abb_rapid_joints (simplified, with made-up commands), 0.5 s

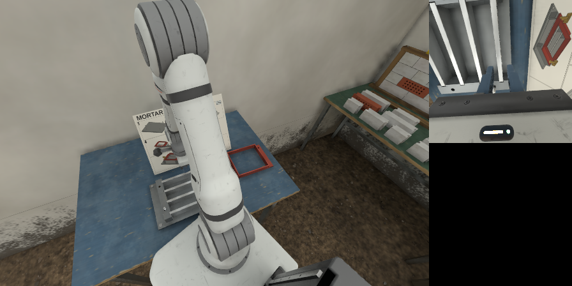R joints 13 24 139 1 17 -86, 396 -75 99, 0 0 -100, 96 -29 0, 24. Torso joints 595. Base. Head -40 50. Camera -18 101 772, 50 -42 -76, -64 -77 0
MoveAbsJ [12.7,24.2,138.5,0.6,17.2,-86.2], v10, fine, tool0;
g_MoveTo 23.8;
Set_torso [595.0];
Set_base [0.0,0.0,0.0];
Set_head [-40.0,49.7];

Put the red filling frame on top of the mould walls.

MoveAbsJ [32.0,24.4,133.0,-0.2,23.0,-104.0], v300, fine, tool0;
Set_base [0.1,0.0,0.0];
Set_head [-39.9,49.7];
